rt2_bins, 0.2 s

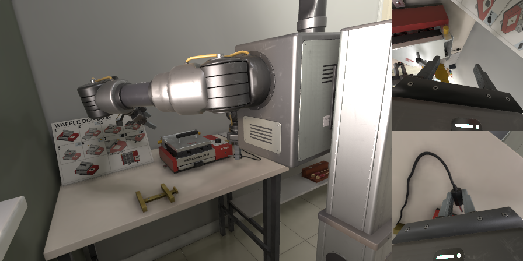R 421 -60 47, 0 1 -100, -59 81 1, 22. L 716 236 224, 31 -72 -62, 87 -6 50, 80. Base. Camera -311 540 452, 85 -45 -27, -49 -87 -9

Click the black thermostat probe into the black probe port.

0 134 131 128 129 128 85 255 128 128 128 128 128 128 69 128 128 128
